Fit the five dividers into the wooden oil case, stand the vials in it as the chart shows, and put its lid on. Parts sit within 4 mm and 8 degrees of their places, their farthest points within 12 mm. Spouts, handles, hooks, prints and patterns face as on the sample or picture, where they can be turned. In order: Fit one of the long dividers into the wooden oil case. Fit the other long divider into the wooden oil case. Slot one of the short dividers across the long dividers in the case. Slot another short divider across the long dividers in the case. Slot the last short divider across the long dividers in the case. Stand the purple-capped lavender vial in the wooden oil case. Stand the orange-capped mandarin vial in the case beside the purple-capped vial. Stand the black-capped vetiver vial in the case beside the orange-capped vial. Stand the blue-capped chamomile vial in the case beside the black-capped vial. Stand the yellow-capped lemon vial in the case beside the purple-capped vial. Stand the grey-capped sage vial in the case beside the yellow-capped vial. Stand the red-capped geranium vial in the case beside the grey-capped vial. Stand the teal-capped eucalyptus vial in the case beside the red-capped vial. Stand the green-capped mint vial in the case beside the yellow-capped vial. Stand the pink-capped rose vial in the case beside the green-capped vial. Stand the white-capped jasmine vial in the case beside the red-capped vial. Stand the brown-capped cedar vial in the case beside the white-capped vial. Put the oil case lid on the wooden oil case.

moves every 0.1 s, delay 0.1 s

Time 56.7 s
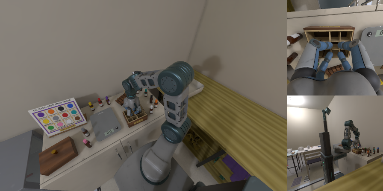C545 R478658360497600498405498530029t500476657i524500657m500524658r476500657e525554322

R499514500t500499501r500500501
R500508500
hold
Rr499500501
hold
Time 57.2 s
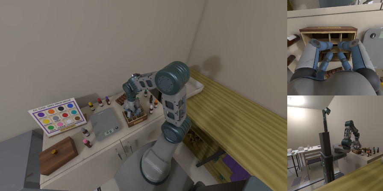C545 R478662360497600499405498530029t500477657i524500657m500524658r477500657e524555323

hold
R500498500
R500490501t500503501i496500500m500496500r503500501
R499483505500499501500t500510496i484500493m500484493r515500493
R497481511501497501500t500520489i470500483m500469482r531500482
R492485526502495501500t500501500i501500500m500501500r500500501
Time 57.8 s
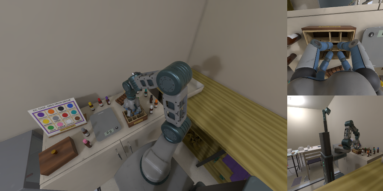C545 R478657362496600499404497529014t500483656i515500654m500515655r484500655e526554322

R488489540503493501500t500501501i498500500m500498500r502500500
R486494550504491501500t500506497i490500494m500489494r511500494
R485498553505490502500t500495502i507500504m500506504r493500503
R485501554505490502500
R485503555505490502500
